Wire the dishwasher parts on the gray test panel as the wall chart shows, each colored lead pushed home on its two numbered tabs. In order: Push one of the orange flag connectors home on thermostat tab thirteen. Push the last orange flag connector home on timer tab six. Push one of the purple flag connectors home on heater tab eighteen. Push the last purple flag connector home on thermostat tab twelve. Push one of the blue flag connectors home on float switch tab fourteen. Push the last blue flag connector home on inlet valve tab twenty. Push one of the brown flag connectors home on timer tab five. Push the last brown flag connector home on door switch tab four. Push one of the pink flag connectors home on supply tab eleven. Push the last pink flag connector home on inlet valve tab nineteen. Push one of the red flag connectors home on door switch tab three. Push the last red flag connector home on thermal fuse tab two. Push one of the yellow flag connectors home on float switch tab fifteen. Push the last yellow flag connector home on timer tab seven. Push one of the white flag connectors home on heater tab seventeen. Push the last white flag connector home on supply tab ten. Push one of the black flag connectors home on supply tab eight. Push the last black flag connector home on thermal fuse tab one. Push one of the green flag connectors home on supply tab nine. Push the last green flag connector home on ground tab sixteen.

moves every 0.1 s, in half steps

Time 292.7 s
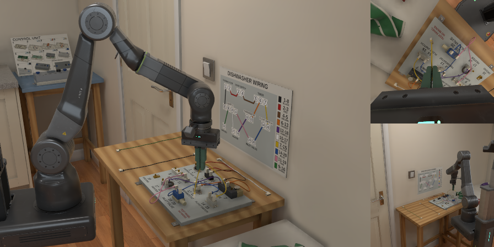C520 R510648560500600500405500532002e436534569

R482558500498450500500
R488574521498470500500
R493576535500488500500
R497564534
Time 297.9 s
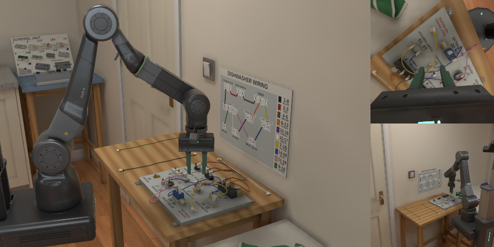C520 R507655567500600500400500502036e438535572

hold
hold
hold
hold
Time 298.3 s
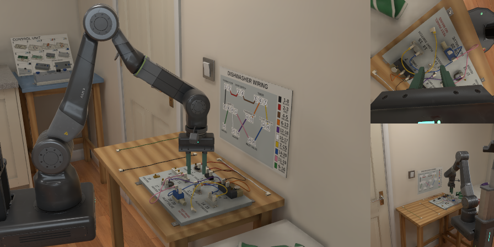C520 R507655567500600500400500502036e438535572

hold
hold
hold
hold
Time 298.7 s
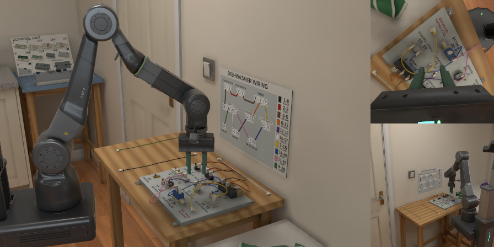C520 R507655567500600500400500502036e438535572

hold
hold
hold
hold
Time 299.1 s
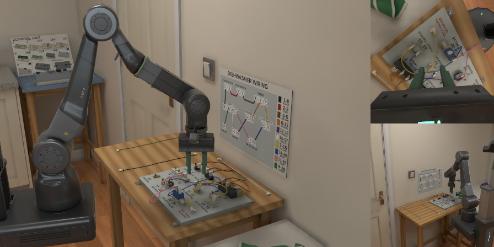C520 R507655567500600500400500502036e438535572

hold
hold
hold
hold
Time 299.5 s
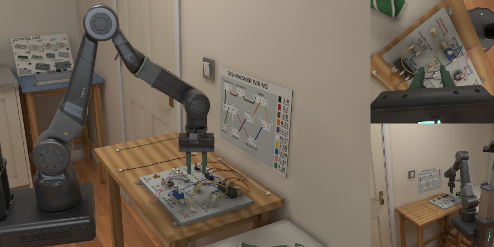C520 R507655567500600500400500502036e438535572

hold
hold
hold
hold
